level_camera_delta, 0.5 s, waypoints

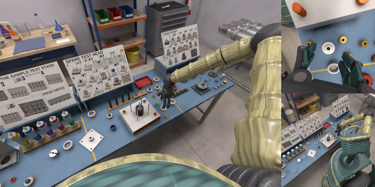R 187 798 627, 0 100 0, -7 0 100, 78. Head -16 48. Camera 884, 0 74 67, 100 0 0

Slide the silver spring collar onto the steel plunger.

R499520500501500500500
